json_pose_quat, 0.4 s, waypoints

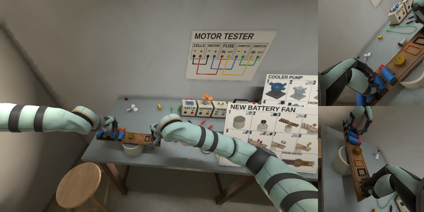R 452 50 937, 1 0 -100, 85 53 1, 0, tips 11 36 102, 20 41 105, 3 39 104. L 461 255 958, 0 0 -100, -100 4 0, 22, tips 13 -22 105, 18 -57 105, 3 -57 105. Base. Camera 138 8 1396, 77 7 -64, 8 -100 -1
{"right": {"position": [0.452, 0.050, 0.937], "rotation": [0.004, 0.483, 0.876, 0.002], "gripper": 0.000, "thumb": [0.011, 0.036, 0.102], "index": [0.020, 0.041, 0.105], "middle": [0.003, 0.039, 0.104]}, "left": {"position": [0.461, 0.255, 0.958], "rotation": [0.001, 0.692, -0.722, -0.002], "gripper": 0.022, "thumb": [0.013, -0.022, 0.105], "index": [0.018, -0.057, 0.105], "middle": [0.003, -0.057, 0.105]}, "base": [0.000, 0.000, 0.000]}

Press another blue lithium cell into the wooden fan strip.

{"right": {"position": [0.452, 0.050, 0.935], "rotation": [-0.001, 0.484, 0.875, -0.001], "gripper": 0.001, "thumb": [0.011, 0.037, 0.102], "middle": [0.002, 0.042, 0.106]}, "left": {"position": [0.463, 0.284, 0.967], "rotation": [-0.003, 0.688, -0.726, 0.005], "gripper": 0.023, "thumb": [0.013, -0.022, 0.104], "middle": [0.003, -0.057, 0.106]}, "base": [0.000, 0.000, -0.001]}
